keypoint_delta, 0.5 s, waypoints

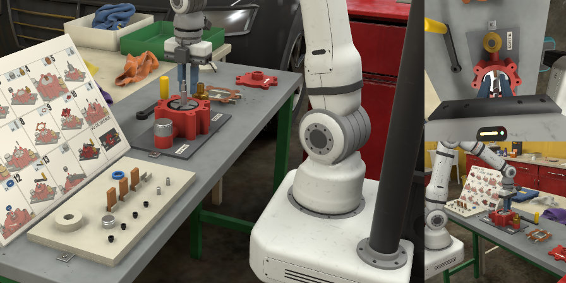R -55 466 1260, -1 100 0, 92 1 -40, 20. Camera 558, 1 44 90, 100 -1 0

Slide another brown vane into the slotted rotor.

R480420431500500498500500498
